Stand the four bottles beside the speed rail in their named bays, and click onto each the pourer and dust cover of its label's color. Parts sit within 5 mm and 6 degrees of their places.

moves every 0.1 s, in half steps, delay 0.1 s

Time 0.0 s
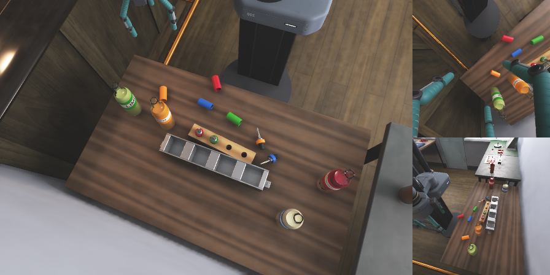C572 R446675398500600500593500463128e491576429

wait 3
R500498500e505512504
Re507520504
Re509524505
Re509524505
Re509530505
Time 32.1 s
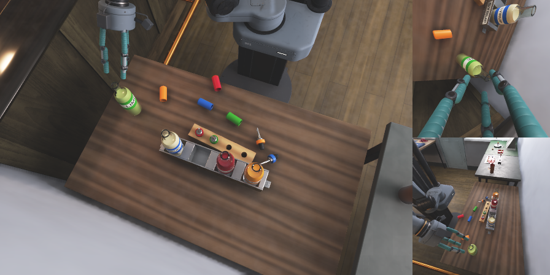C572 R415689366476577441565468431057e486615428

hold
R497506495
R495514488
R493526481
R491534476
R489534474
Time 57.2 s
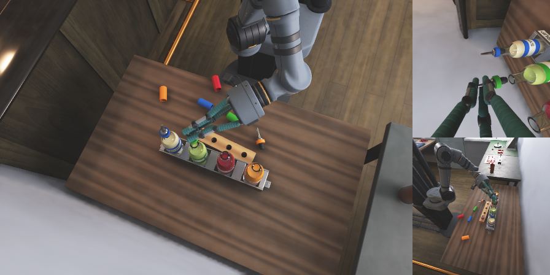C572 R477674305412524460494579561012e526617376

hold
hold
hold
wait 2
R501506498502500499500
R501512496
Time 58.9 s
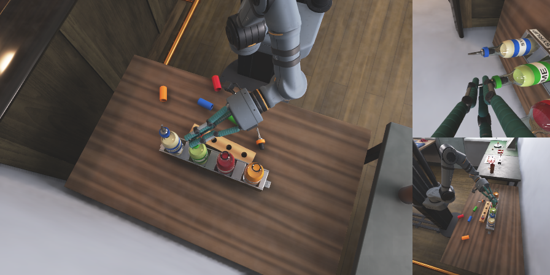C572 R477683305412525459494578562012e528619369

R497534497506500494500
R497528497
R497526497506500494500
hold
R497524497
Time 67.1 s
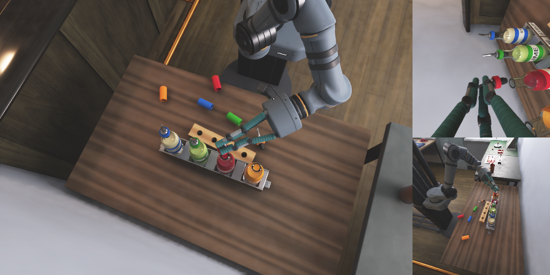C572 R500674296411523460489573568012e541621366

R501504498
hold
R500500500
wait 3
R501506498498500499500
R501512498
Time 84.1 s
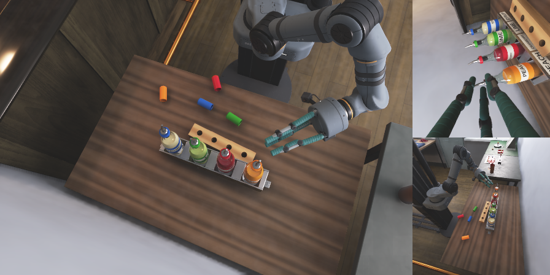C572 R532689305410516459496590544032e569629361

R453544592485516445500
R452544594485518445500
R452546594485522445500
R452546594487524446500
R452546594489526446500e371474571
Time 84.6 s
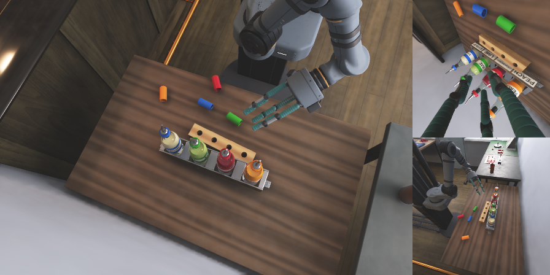C572 R520701330421552466544585528046e544617379

R454546595493528448500e366484574
R454544597495532448500e372488578
R456544595496534451500
R456544595498536451500
R454544595500536452500
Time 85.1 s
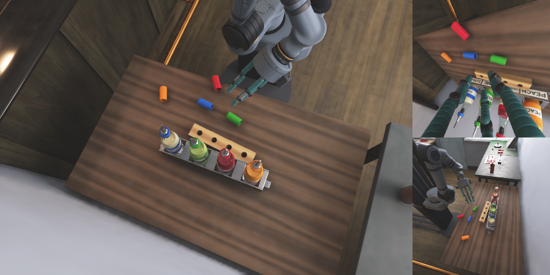C572 R507714358448583481584554502046e511614401

R456542595501538454500e422498610
R459538592503538457500e451498611
R466534582504534461500e469498599
R472526565503526470500e485500577
R481518540502518480500e496500547
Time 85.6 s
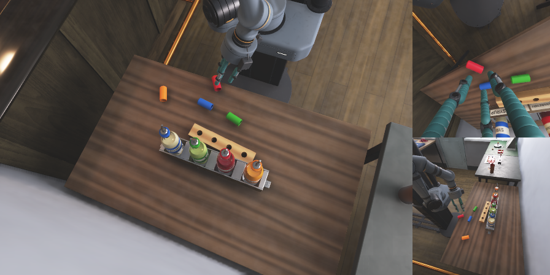C572 R497723379476597494594522475046e499614426

R489512524502512488500e501500525
R496504513502506494500
R499502504
hold
hold
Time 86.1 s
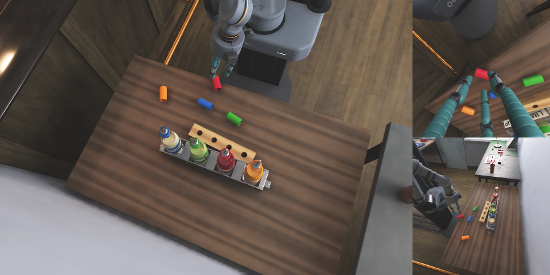C572 R496725383482598496594516470046e499614429

hold
R496502501502500492508
R491506501505500485500
R485514500505502478500
R484524499505502476500
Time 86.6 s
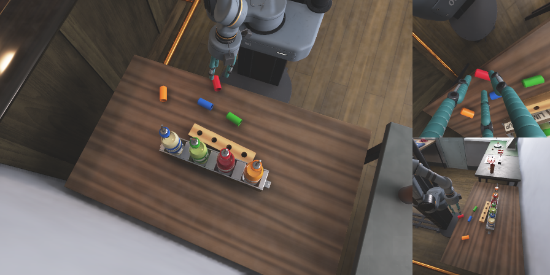C572 R494726383489599498595510470054e499614428

R488536498503500482500
R494546498500500492500
R498550501501500498500
R499546502
R500536500
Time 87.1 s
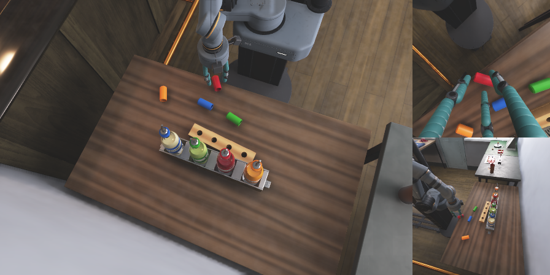C572 R492738383500600501595500469054e496616416

R500524500498500499468
R500512500
R500504500
hold
hold
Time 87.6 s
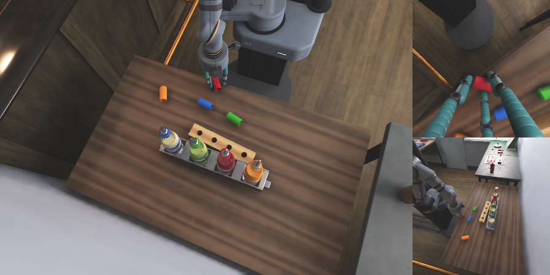C572 R492741383500600500595500469037e496617413

R500500500
hold
hold
R500494500
R501486498499498502500
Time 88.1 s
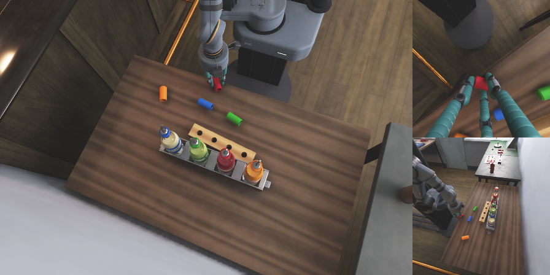C572 R492741383500600500595500469033e496617413

R500476492498494506500e509494526
R501464484497488510500e514496536
R502450471494480513500
R504442461490472518500
R503440449488464526500
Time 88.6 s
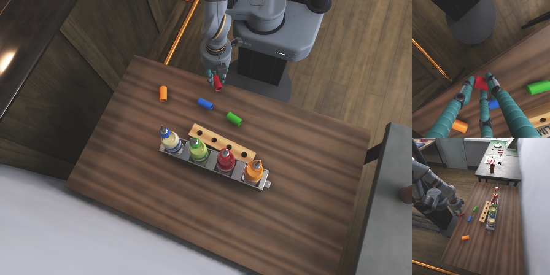C572 R492732378492600496598507481033e499615423

R504436439488458532500
R505434435488456534500
R504434432489456536500
R504434432490456539500
R506434433494456540500
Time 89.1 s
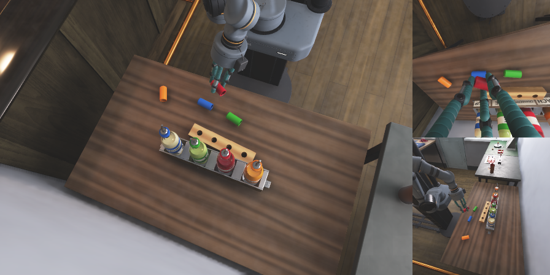C572 R494714362468592477592535516033e500614425

R506432433495458542500
R506432433497460545500
R506432433500462546500
R507434435502464549500
R507434435503466551500
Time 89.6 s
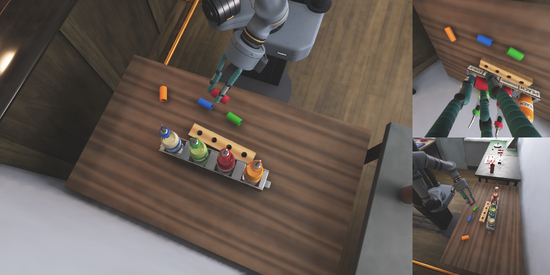C572 R495694343445573458556569546033e503614416

R507432435503468551500
R505432435507472552500
R505432435508474555500
R508434433508476555500e543512457
R509438431510478557500e543516457
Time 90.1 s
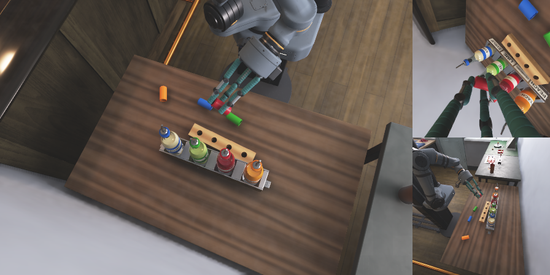C572 R497677327431549446511580559033e512616404

R507448429511480558500
R509460423511482558500
R510474419512488556500
R511486422513490554500
R511494430511492547500
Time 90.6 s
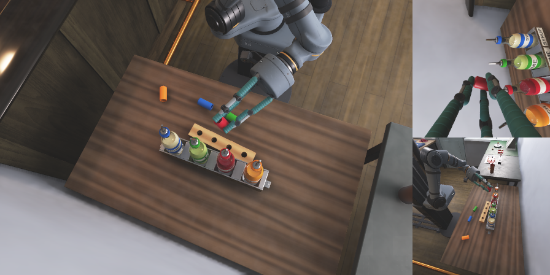C572 R500666307423517439464567565033e524622387

R507498442509494538500
R504500459506496527500
R503502476505498518500
R501500490
hold
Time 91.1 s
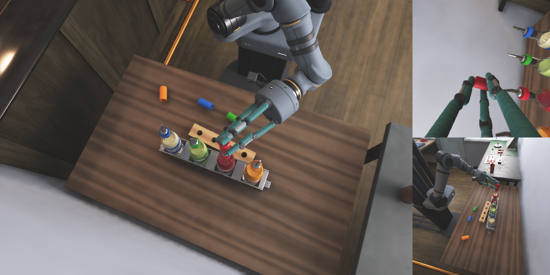C572 R502665296423500437445550567033e530627378

hold
hold
hold
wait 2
R501506502
R501516504
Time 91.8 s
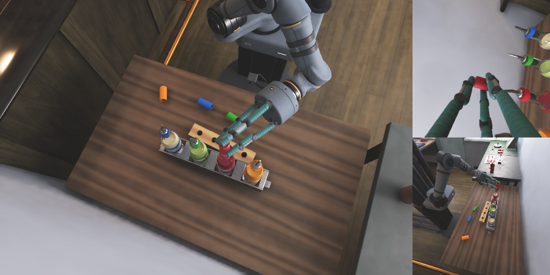C572 R501666296423500437445550567033e530627378

R500530506
R499542504
R499550502
R500552500
R500542500
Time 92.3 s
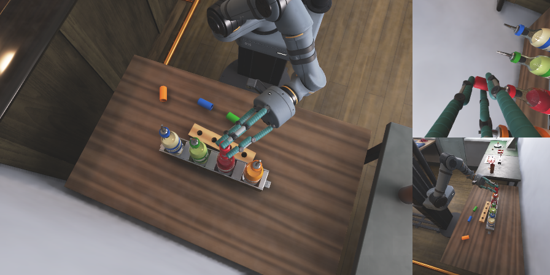C572 R501677297423500437445550567033e534632373

R500532500501498498500
R500526500501498496500
R500524500503500497500
R501526498506500495500
R501530498
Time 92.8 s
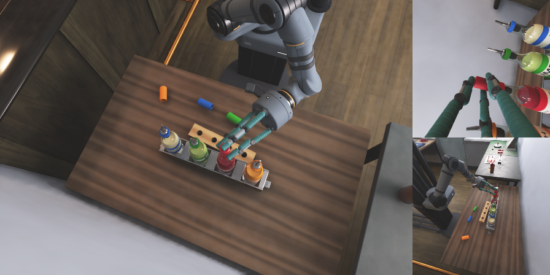C572 R501681297423499436445552565033e535635371

R501532498
hold
hold
hold
R499520498e498502506
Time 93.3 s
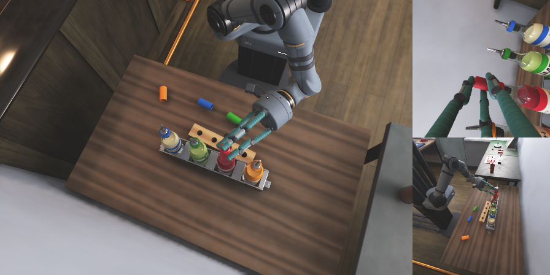C572 R501681297423499436445552565034e535635371

R499510498507502498500e495498511
R499500498
R501492498502500499500
R501490498502500501500
hold
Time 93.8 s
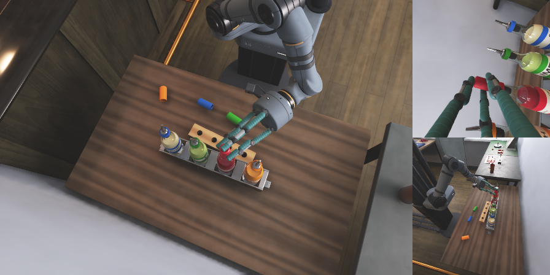C572 R501680297423500436445550567033e534634373

hold
hold
hold
R501502502
R501506502498500499521
R500506500
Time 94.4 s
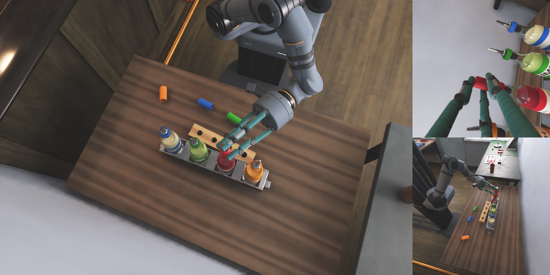C572 R501680297423500436445551567034e535635373

hold
R498502499502500501500
hold
hold
R501500502
R507500504
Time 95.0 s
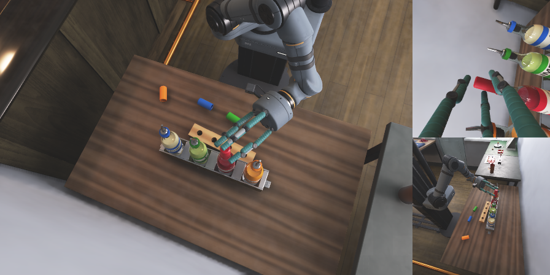C572 R501681297423500436445550567054e534635373

R514500510
R523500520
R532502526
R533506535500502494500
R531510543500502487500
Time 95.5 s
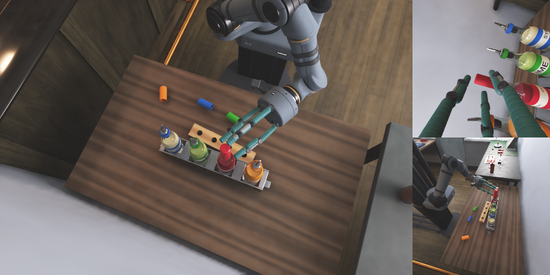C572 R507681302423501436445550567054e539634375

R518518550501502477500
R503526551501504469500
R485534550502508459500
R473542548503508451500
R466544548504510447500
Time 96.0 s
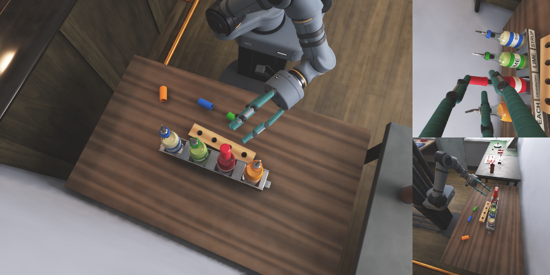C572 R509688315424522439463563569054e533626387

R464544550504514445500
R464546550506516445500
R466546550506516447500
R465546552508520448500
R466544550510522449500
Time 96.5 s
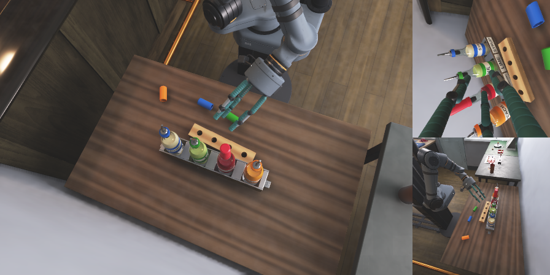C572 R499700328437559450506568573054e515618401

R466544550511524449500
R465544552511526451500
R467544553512528454500
R470544551516528455500
R470542551517530457500
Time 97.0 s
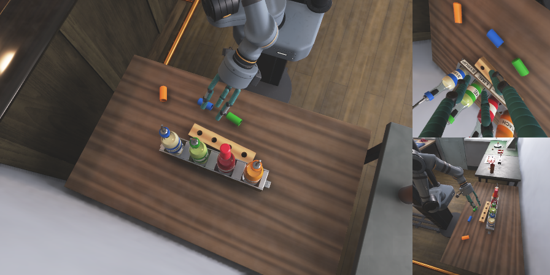C572 R490712342460587470551548572054e503615412

R470542551519532458500
R470540551519532460500
R473538548519530464500
R477532541518526470500
R484524531513520477500
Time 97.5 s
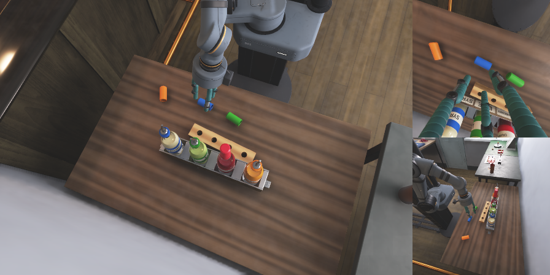C572 R482722355489599493581513558054e495617409

R489516524509514484500
R493510515505510489500
hold
R499502502
hold
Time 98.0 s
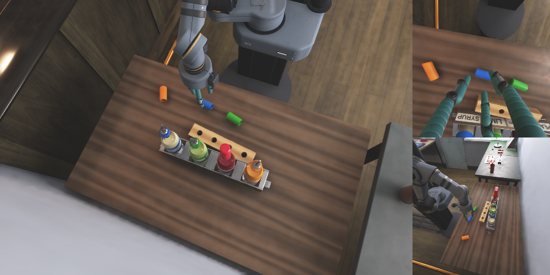C572 R479725359500600499587500550054e492618407

hold
hold
R498510499502500501500
R498522501
R498538501
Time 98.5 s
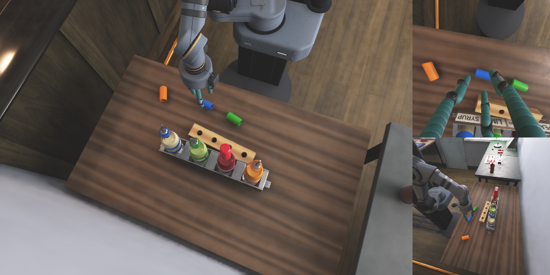C572 R479727359500600500587500550054e491619405

R499550504
R498552501e491522476
R498546499e492522479
R500534500e495516484
R502522501500498500468
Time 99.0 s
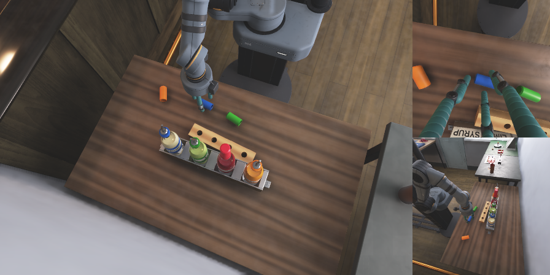C572 R479739359500600501587500550054e489624399

R500510500
R500506500
R500502500
hold
hold
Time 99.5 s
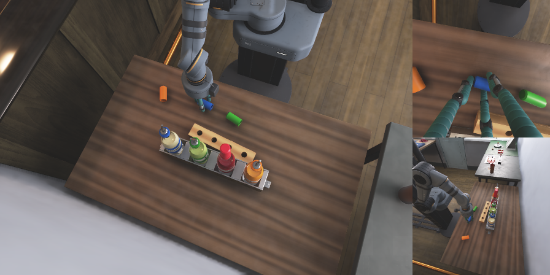C572 R479741359500600501586500550034e489624398

hold
hold
R500494500
R500486500499500502500
R497470495498496506500
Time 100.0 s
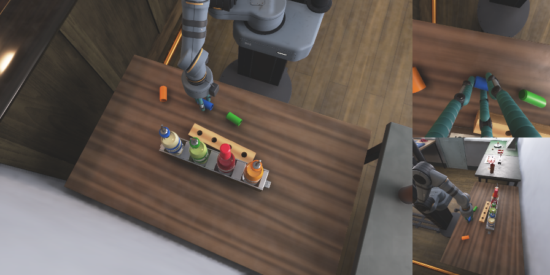C572 R479740359500600500586500550033e489624399

R494456492496492511500
R490438484492488520500
R488424478491482529500
R485412473491478537500
R481406467488474545500
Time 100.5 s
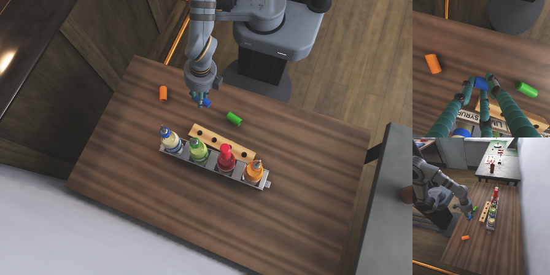C572 R477725356483598493578518559033e496617410

R480402464489472549500
R480400464491472550500
R481400461492474552500
R481400461494476553500
R481398461498478556500
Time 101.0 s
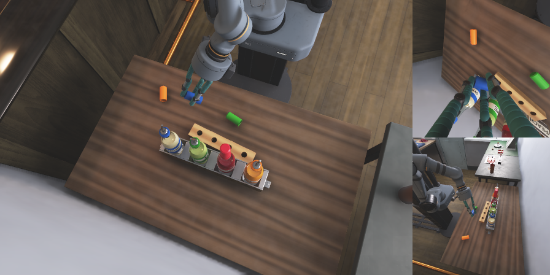C572 R472699346446581476546552572033e501614417

R482400463499478556500
R483404461500480554500
R479410458500484554500
R476426449501486557500
R473440439505488558500
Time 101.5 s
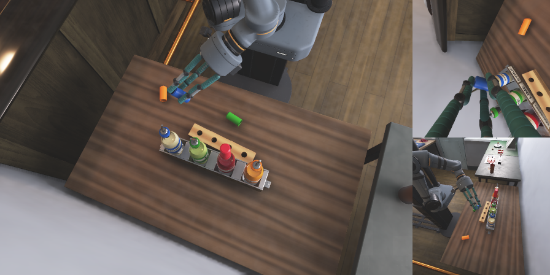C572 R466673336420548463503564577033e504614411

R469460430506492556500e533524420
R467476423504492554500e531538413
R470490428504492547500e522538415
R476498440505494539500
R484502457504496526500
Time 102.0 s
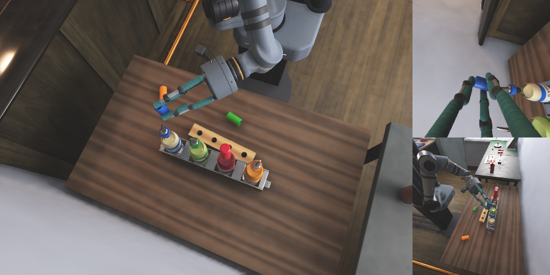C572 R459665318410509458469554578033e510622390

R489502474502498515500
R493500489500498506500
hold
hold
hold
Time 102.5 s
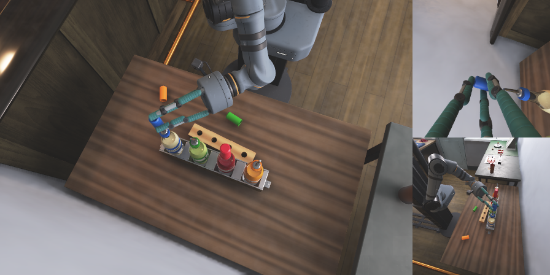C572 R457665313410500457462550578033e510624386

hold
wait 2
R499506502499500502500
R499514504
R499528504501500502500
R499542502
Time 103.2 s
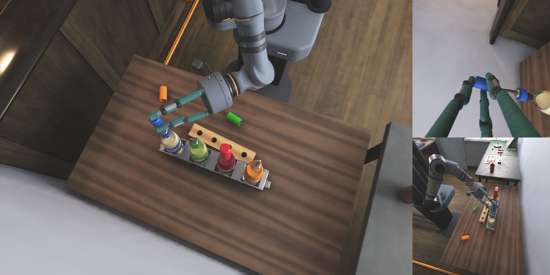C572 R456668314410499457462549578033e511626384

R500550500
R500550500
R500542500
R500532500
R500526500501500496500
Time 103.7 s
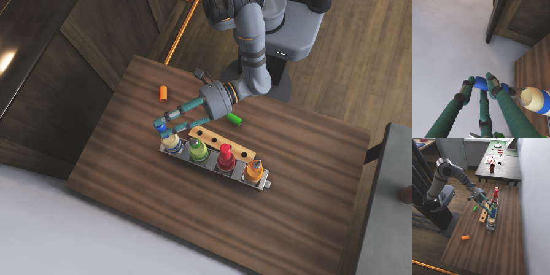C572 R456680314410499457462549578033e513632377

R500524500
R500524500503500497500
R498528499506500495500
R499528498
hold
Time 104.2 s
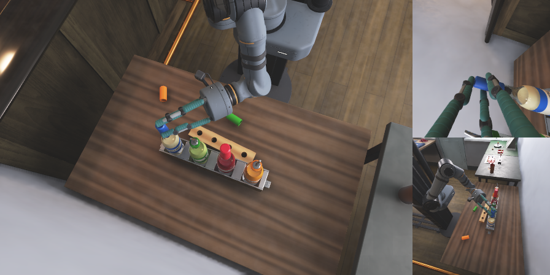C572 R457681314410498457461550577033e513633376

hold
R497518497
R497508497505500497500
R497498497
R499492498502500499500
R500490500
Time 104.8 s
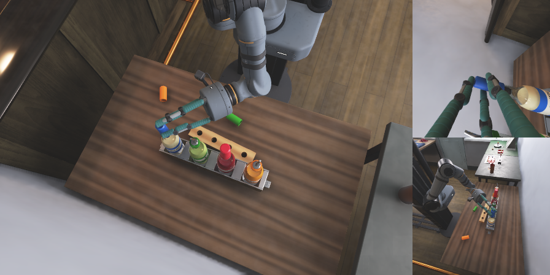C572 R456681314410499457462549578033e513632377

R502490501499500502500
hold
hold
hold
R499498502
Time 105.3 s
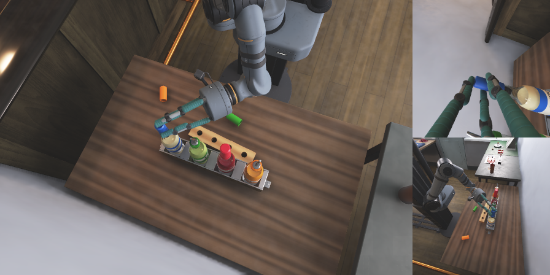C572 R456680314410499457462549578033e513631377

hold
hold
hold
R500504500
R500508500500500500521
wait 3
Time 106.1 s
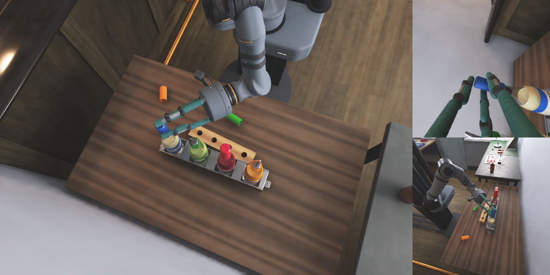C572 R456680314410499457462549578043e513632377

R500502500
hold
R502502501
R507500504
R515500507
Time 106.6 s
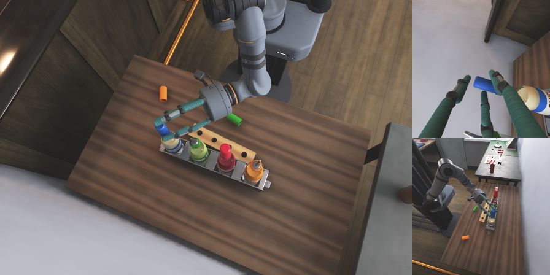C572 R457681314410499457462549578054e513632377

R529500513
R542502519
R551508524498502493500
R556514528496502484500e527488527
R554522529496504474500e520486537
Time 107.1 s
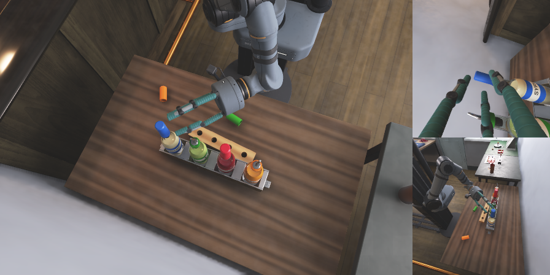C572 R468682320410503457465552578054e520630380

R548530529495506463500e509478538
R540540527493508454500
R537548522493508448500
R535550523493510441500
R535548523493514441500
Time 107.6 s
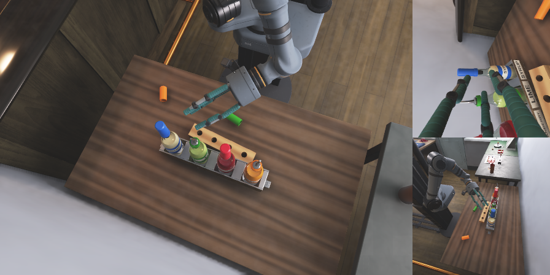C572 R479693327416538462495565576054e519624391

R537548524495516442500
R537550524496518444500
R534548525498522445500
R534548525500524446500
R537548524502526446500
